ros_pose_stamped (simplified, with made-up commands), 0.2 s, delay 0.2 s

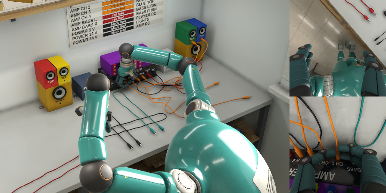R 513 -551 25, 7 -23 -97, 65 75 -13, 4, tips 0 -11 130, 12 8 130, -12 11 131. L 371 168 258, 0 0 -100, 0 -100 0, 126, tips 0 75 145, 12 -74 147, -12 -74 147. Base. Camera -77 1245 1231, 22 -80 -56, -96 -28 2
right_pose: {position: {x: 0.5130, y: -0.5512, z: 0.0249}, orientation: {x: 0.340, y: 0.933, z: -0.095, w: 0.072}}
right_gripper: {position: 0.0035}
right_thumb: {thumb_x: 0.0000, thumb_y: -0.0112, thumb_z: 0.1296}
right_index: {index_x: 0.0115, index_y: 0.0078, index_z: 0.1300}
right_middle: {middle_x: -0.0115, middle_y: 0.0110, middle_z: 0.1310}
left_pose: {position: {x: 0.3714, y: 0.1677, z: 0.2581}, orientation: {x: 1.000, y: 0.000, z: 0.000, w: 0.001}}
left_gripper: {position: 0.1261}
left_thumb: {thumb_x: 0.0000, thumb_y: 0.0751, thumb_z: 0.1454}
left_index: {index_x: 0.0115, index_y: -0.0740, index_z: 0.1466}
left_middle: {middle_x: -0.0115, middle_y: -0.0740, middle_z: 0.1466}
base: {forward: 0.0000, left: 0.0000, turn_left: 0.000}

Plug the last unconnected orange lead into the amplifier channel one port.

right_pose: {position: {x: 0.5224, y: -0.5601, z: 0.0250}, orientation: {x: 0.339, y: 0.932, z: -0.098, w: 0.081}}
right_gripper: {position: 0.0000}
right_thumb: {thumb_x: 0.0000, thumb_y: 0.0026, thumb_z: 0.1204}
right_index: {index_x: 0.0115, index_y: -0.0025, index_z: 0.1242}
right_middle: {middle_x: -0.0115, middle_y: -0.0011, middle_z: 0.1244}
left_pose: {position: {x: 0.3722, y: 0.1666, z: 0.2578}, orientation: {x: 1.000, y: 0.000, z: 0.000, w: 0.000}}
base: {forward: 0.0001, left: -0.0001, turn_left: 0.000}
